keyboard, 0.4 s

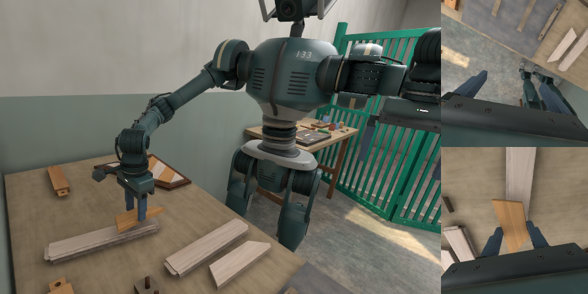R -202 410 531, -2 100 -1, -75 -1 66, 51. L 363 152 403, 0 100 0, -84 0 54, 110. Base. Camera 487, 3 35 94, 100 -9 0

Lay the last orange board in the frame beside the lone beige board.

R> a44 r2 w97 q9 j1 x7
